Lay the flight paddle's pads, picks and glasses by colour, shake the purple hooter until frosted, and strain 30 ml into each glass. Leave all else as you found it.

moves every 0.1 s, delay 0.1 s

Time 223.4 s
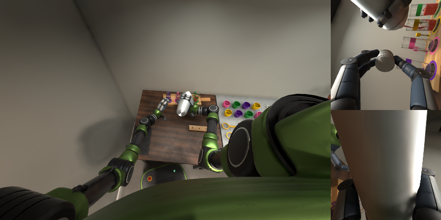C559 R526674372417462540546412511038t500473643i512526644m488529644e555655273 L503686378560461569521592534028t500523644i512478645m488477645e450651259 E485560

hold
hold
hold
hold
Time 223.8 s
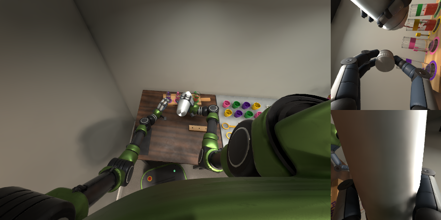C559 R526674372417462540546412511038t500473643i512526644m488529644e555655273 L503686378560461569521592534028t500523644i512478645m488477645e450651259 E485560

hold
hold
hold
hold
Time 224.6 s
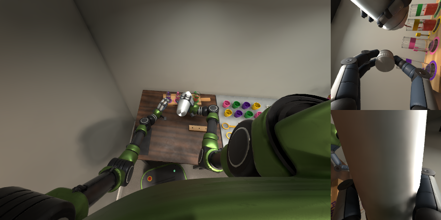C559 R526674372417462540546412511038t500473643i512526644m488529644e555655273 L503686378560461569521592534028t500523644i512478645m488477645e450651259 E485560

hold
hold
hold
hold
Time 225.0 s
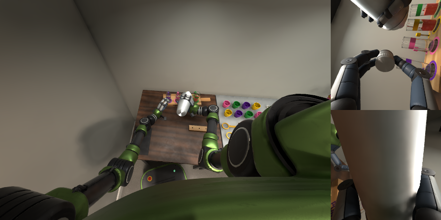C559 R526674372417462540546412511038t500473643i512526644m488529644e555655273 L503686378560461569521592534028t500523644i512478645m488477645e450651259 E485560

hold
hold
hold
hold
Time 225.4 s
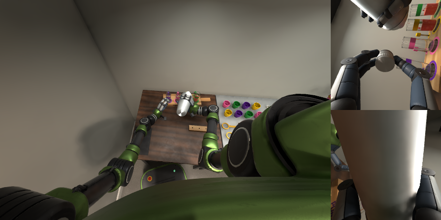C559 R526674372417462540546412511038t500473643i512527644m488529644e555655273 L503686378560461569521592534028t500523644i512478645m488477645e450651259 E485560

hold
hold
hold
hold
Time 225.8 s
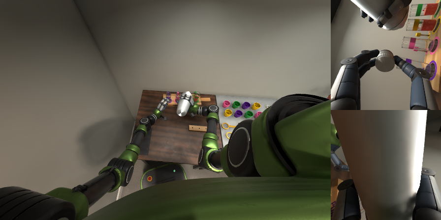C559 R526674372417462540546412511038t500473643i512526644m488529644e555655273 L503686378560461569521592534028t500523644i512478645m488477645e450651259 E485560

hold
hold
hold
hold
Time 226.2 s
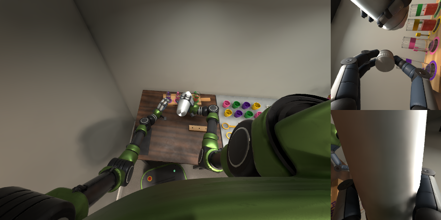C559 R526674372417462540546412511038t500473643i512527644m488529644e555655273 L503686378560461569521592534028t500523644i512478645m488477645e450651259 E485560

hold
hold
hold
hold
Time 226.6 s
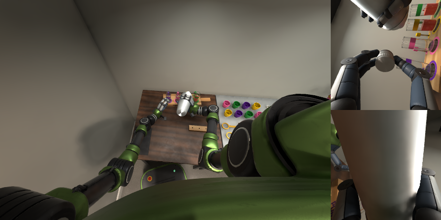C559 R526674372417462540546412511038t500473643i512526644m488529644e555655273 L503686378560461569521592534028t500523644i512478645m488477645e450651259 E485560

R498501497504500499500 L497499499
R496503496507500497500 L495499499
R488505494509499496500 L491499499
R478505494509498496500 L487499500
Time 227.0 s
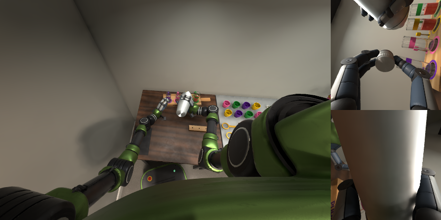C559 R525675372416461538544411507038t500473643i512526644m488529644e554655273 L503686378560461569521592534028t500523644i512478645m488477645e450651259 E485560

R466503494506497498500 L482499500500499500500
R460500495503496499500 L478499500
R461497496499496500500 L474500500501498500500
R468494498496497500500 L474500500
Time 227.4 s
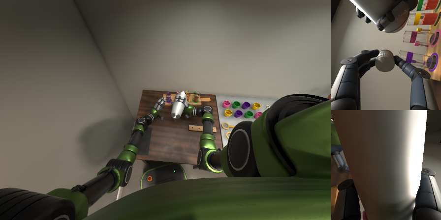C559 R515676370414460532543410503038t500473643i512526644m488529644e553655272 L497686379560461570521592534028t500523644i512478645m488477645e449652258 E485560

R480492501492498501500 L477500500
R491491502490499502500 L481500500500499501500t500462481m500537479
R498491503489499503500 L486500500
R500491503490500502500 L491499500
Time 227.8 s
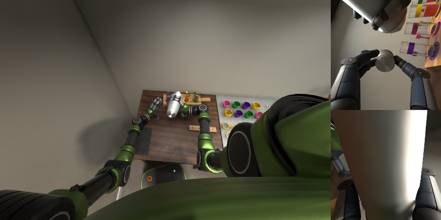C559 R508674371414461534544411512038t500473643i512526644m488529644e552655271 L490687379559461570520592535028t500523645i512479645m488477645e447652258 E485560

hold
R500496501497500500500
Lt500461480m500535481
L499499498
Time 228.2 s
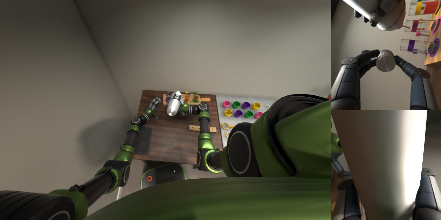C559 R509672372415463537546413518038t500473643i512526644m488529644e552655271 L488687380559461571519592535028t500524645i512479645m488478645e446652258 E485560

R500498499500500500500
hold
hold
hold
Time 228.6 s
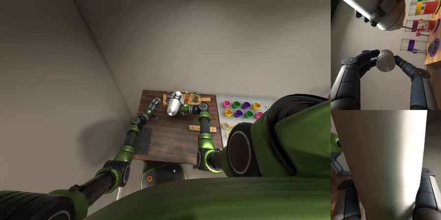C559 R509672372415462537546413518038t500473643i512526644m488529644e552655272 L488687379559461571519592535028t500524645i512479645m488478645e446652257 E485560

hold
hold
hold
hold
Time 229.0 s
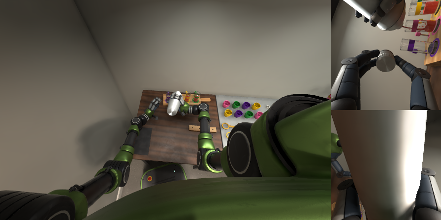C559 R509672372415462537546413518038t500473643i512526644m488529644e552655272 L488687379559461571519592535028t500524645i512479645m488478645e446652257 E485560

hold
hold
hold
hold
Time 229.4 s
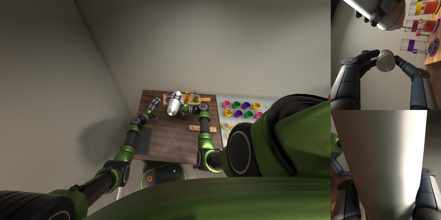C559 R509672372415462537546413518038t500473643i512526644m488529644e552655272 L488687379559461571519592535028t500524645i512479645m488478645e446652257 E485560

hold
hold
hold
hold
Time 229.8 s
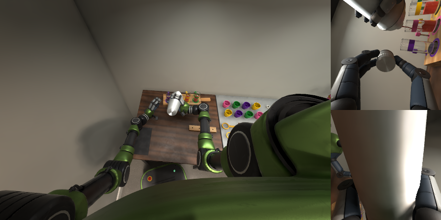C559 R509672372415462537546413518038t500473643i512527644m488529644e552655272 L488687379559461571519592535028t500524645i512479645m488478645e446652257 E485560

hold
hold
hold
hold
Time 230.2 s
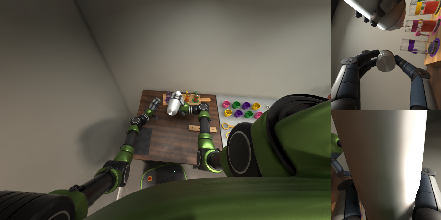C559 R509672372415462537546413518038t500473643i512527644m488529644e552655272 L488687379559461571519592535028t500524645i512479645m488478645e446652257 E485560

hold
hold
hold
Lt500460479m500535482
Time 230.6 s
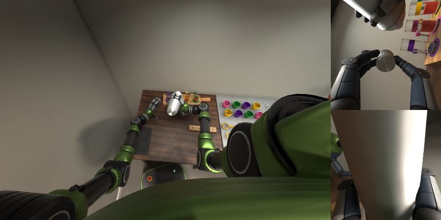C559 R509672372415462537546413518038t500473643i512527644m488529644e552655272 L488687379559461571519592535028t500524645i512479645m488478645e446652257 E485560

hold
hold
hold
hold
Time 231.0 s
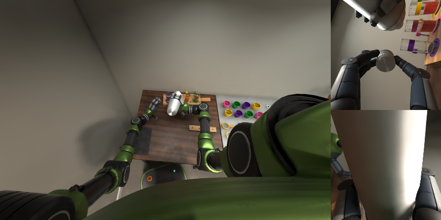C559 R509672372415462537546413518038t500473643i512527644m488529644e552655272 L488687379559461571519592535028t500524645i512479645m488478645e446652257 E485560

hold
hold
hold
hold
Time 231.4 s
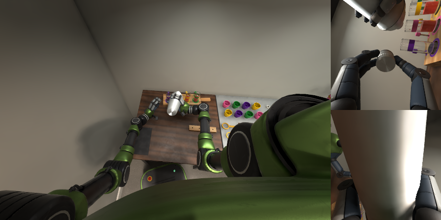C559 R509672372415462537546413518038t500473643i512527644m488529644e552655272 L488687379559461571519592535028t500524645i512479645m488478645e446652257 E485560

hold
hold
hold
hold
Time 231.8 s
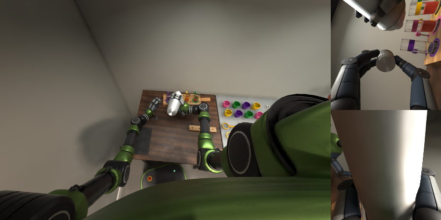C559 R509672372415462537546413518038t500473643i512527644m488529644e552655272 L488687379559461571519592535028t500524645i512479645m488478645e446652257 E485560

R499501497503500499500 L498499499
R497503495507500498500 L497499499
R490505494509499497500 L494499500
R482504493509498497500 L491499500
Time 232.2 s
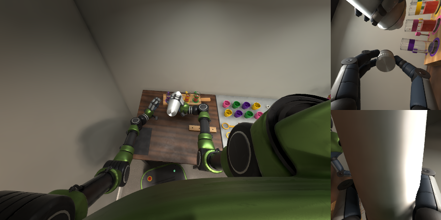C559 R508673371415461535546412514038t500473643i512527644m488529644e552655272 L487687380559461571519592535028t500524645i512479645m488478645e446652257 E485560

R472503494507497497500 L486499500501499500500
R465501495504497498500 L483500500
R462499496501496499500 L479500500
R465496498498496500500 L477500501500499500500
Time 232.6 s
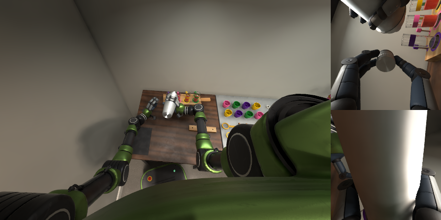C559 R499674369413461529543410509038t500473643i512526644m488529644e551655272 L483687380558460571519592535028t500524645i512479645m488478645e445652258 E485560

R475494500494497501500 L477500501500498500500
R486492502491499501500 L479500501
R495491503490500502500 L483499500
R499490504489500502500 L486499500
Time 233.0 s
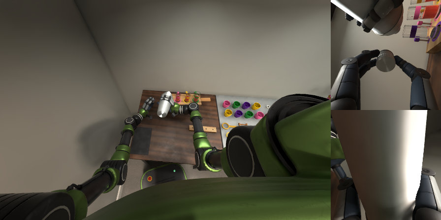C559 R492673370412462530544412517038t500473643i512527644m488529644e551655273 L476687381557461572518592536028t500524645i512479645m488478645e444652258 E485560

R501491504490500502500 L490499499
R501491504491500501500 L493499499
hold
R500496501497500500500
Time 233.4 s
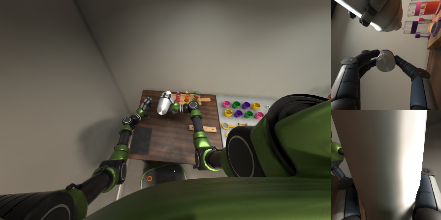C559 R492671371413463533546415526038t500473643i512527644m488529644e551655273 L473687381557460572518592536028t500524645i512479645m488478645e443652258 E485560

hold
hold
hold
hold
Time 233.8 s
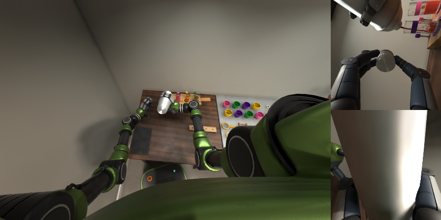C559 R492670372413464534546416528038t500473643i512527644m488529644e551655273 L472687381557460572518592536028t500524645i512479645m488478645e443652258 E485560

hold
hold
hold
hold
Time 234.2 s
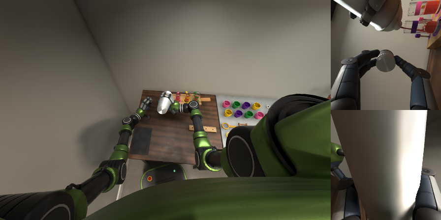C559 R492670372413464534546416528038t500473643i512527644m488529644e551655273 L472687381557460572518592536028t500524645i512479645m488478645e443652258 E485560

hold
hold
hold
hold
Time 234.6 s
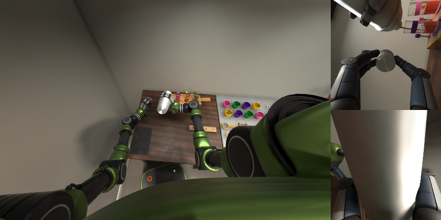C559 R492670372413464534546416528038t500473643i512527644m488529644e551655273 L472687381557460572518592536028t500524645i512479645m488478645e443652258 E485560

hold
hold
hold
hold
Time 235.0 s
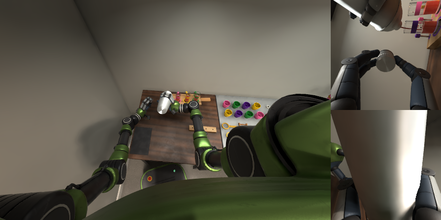C559 R492670372413464534546416528038t500473643i512527644m488529644e551655273 L472687381557460572518592536028t500524645i512479645m488478645e443652258 E485560

hold
hold
hold
Lt500460478m500534483
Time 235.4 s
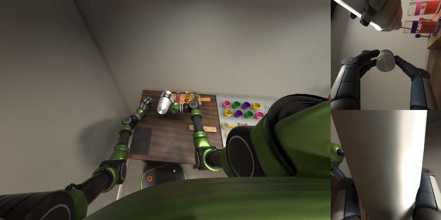C559 R492670372413464534546416528038t500473643i512527644m488529644e551655273 L472687381557460572518592536028t500524645i512479645m488478645e443652258 E485560

hold
hold
hold
hold
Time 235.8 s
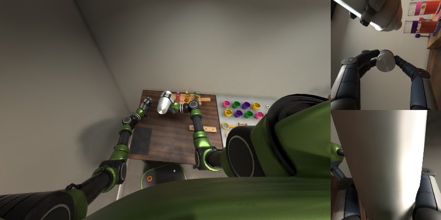C559 R492670372413464534546416528038t500473643i512527644m488529644e551655273 L472687381557460572518592536028t500524645i512479645m488478645e443652258 E485560

hold
hold
hold
hold
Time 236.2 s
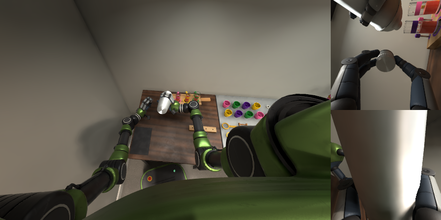C559 R492670372413464534546416528038t500473643i512527644m488529644e551655273 L472687381557460572518592536028t500524645i512479645m488478645e443652258 E485560

hold
hold
hold
hold
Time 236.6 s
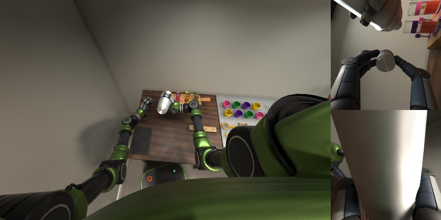C559 R492670372413464534546416528038t500473643i512527644m488529644e551655273 L472687381557460572518592536028t500524645i512479645m488478645e443652258 E485560

hold
hold
hold
hold
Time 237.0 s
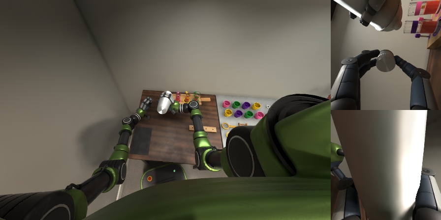C559 R492670372413464534546416528038t500473643i512527644m488529644e551655273 L472687381557460572518592536028t500524645i512479645m488478645e443652258 E485560

hold
hold
hold
hold
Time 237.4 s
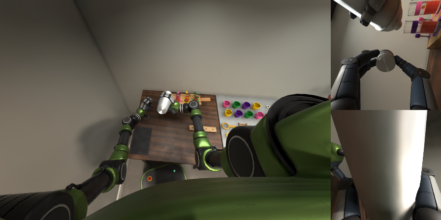C559 R492670372413464534546416528038t500473643i512527644m488529644e551655273 L472687381557460572518592536028t500524645i512479645m488478645e443652258 E485560

hold
R499501496504500499500 L502499499
R501503495508500498500 L505499499
R509505494510501498500 L511499498
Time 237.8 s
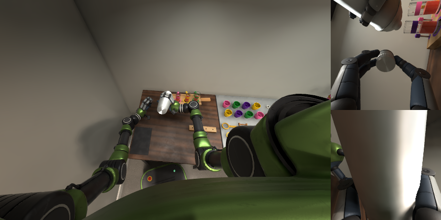C559 R492670371413463534546415526038t500473643i512527644m488529644e551655273 L473687381557460572518592536028t500524645i512479645m488478645e443652258 E485560

R520504495509502498500 L517498497
R531503497506503498500 L524498496500501500500
R539500499503504499500 L530498496500502500500
R543499501501505499500 L535498496
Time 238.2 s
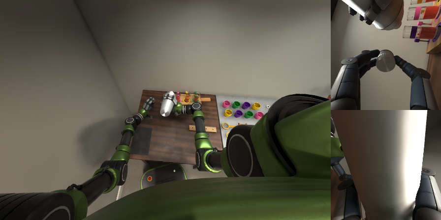C559 R499672370413462532545412517038t500473643i512527644m488529644e551655272 L479687380558461572518592536028t500524645i512479645m488478645e444652258 E485560

R544499502500505500500 L537498496500502500500
R544499502500505500500 L537498496500502500500
R545499502500505500500 L537497496499502499500
R545498502500504499500 L537498496499502499500
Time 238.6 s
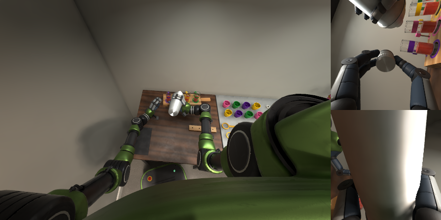C559 R513672371415462537546412515038t500473643i512527644m488529644e553655271 L491686380559460570519592535028t500524645i512479645m488478645e447652258 E485560

R545498502500504499500 L538498496
R544498502501505500500 L538498496500502500500
R544498502501505500500 L538498495500503500500
R544498502500505500500 L537497495
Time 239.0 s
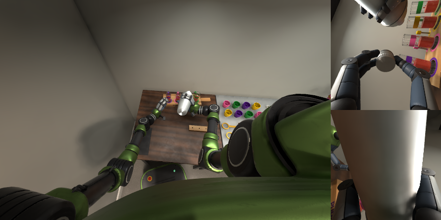C559 R528672373417462541546412512038t500473643i512527644m488529644e555655273 L503686379560461569521592534028t500524645i512479645m488478645e450651259 E485560

R542498502499504500500 L534497496500502500500
R533496503496503501500 L530498496
R522494504493502502500 L525499497499502499500
R511492505491501503500 L518498497
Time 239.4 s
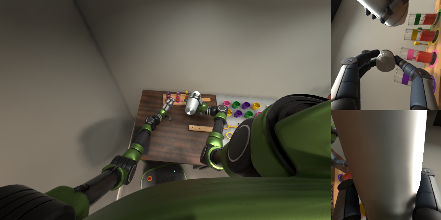C559 R542672374420462546548413512038t500473643i512527644m488529644e557654275 L514686378562461568522592533028t500524645i512479645m488478645e453650261 E485560

R505492505491501503500 L511498498
L506499498
R500496500497500501500
hold
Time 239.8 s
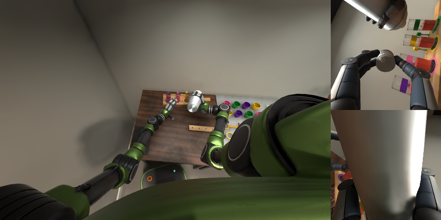C559 R544670376421464550551416519038t500473643i512527644m488529644e559654277 L519686378562461568523592532028t500524645i512479645m488478645e455650262 E485560

hold
R499499499500500500500
hold
hold
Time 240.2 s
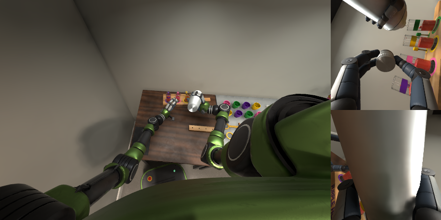C559 R544670376421464550551416520038t500473643i512527644m488529644e559654277 L519686378562461568523592532028t500524645i512479645m488478645e455650262 E485560

R499498499
hold
Lt500459477m500533484
hold
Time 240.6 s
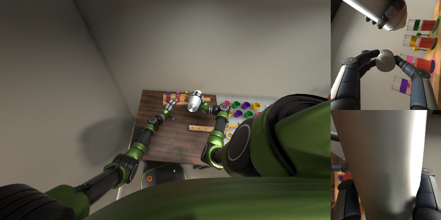C559 R544670376421464550551416520038t500473643i512527644m488529644e559654277 L519686378562461568523592532028t500524645i512479645m488478645e455650262 E485560

hold
hold
hold
hold
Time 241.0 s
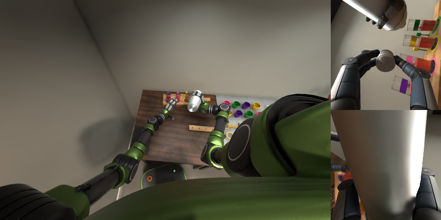C559 R544670376421464550551416520038t500473643i512527644m488529644e559654277 L519686378562461568523592532028t500524645i512479645m488478645e455650262 E485560

hold
hold
hold
hold
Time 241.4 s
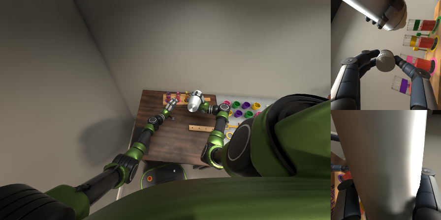C559 R544670376421464550551416520038t500473643i512527644m488529644e559654277 L519686378562461568523592532028t500524645i512479645m488478645e455650262 E485560

hold
hold
hold
hold
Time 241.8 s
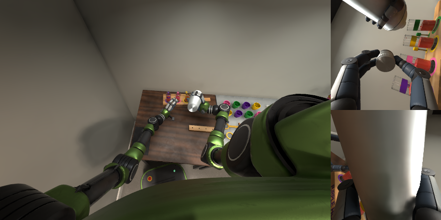C559 R544670376421464550551416520038t500473643i512527644m488529644e559654277 L519686378562461568523592532028t500524645i512479645m488478645e455650262 E485560

R498500496504500498500 L496492501503500501500
R497501494508500496500 L493484505506501502500
R494503490512500493500 L488471511511503505500
R490503488514499490500 L483460515516504508500
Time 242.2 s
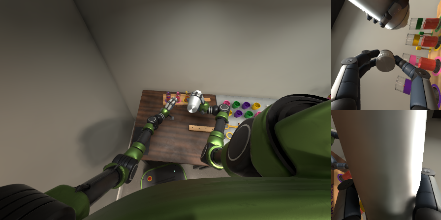C559 R543671375421463548549414515038t500473643i512527644m488529644e558654276 L518683379563459566522591536028t500524645i512479645m488478645e455650262 E485560

R481501484512498486500 L481453515519506510500
R472498480507497482500 L481452514520507512500
R465497477502497478500 L483455510519507513500
R462496477498498476500 L485458507519507514500
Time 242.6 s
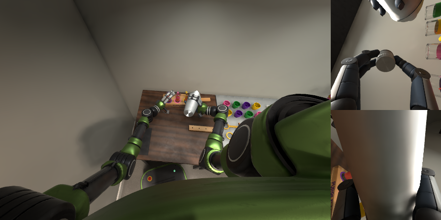C560 R537672370414471542535406506038t500473643i512526644m488529644e556655271 L512668384572455552514584553028t500524645i512479645m488478645e452649265 E485560

R464497479497499476500 L486463504518507515500
R467499481496501476500 L488467502518508516500
R471501483496502476500 L488471500517508517500
R474502484496503476500 L489474498516508518500
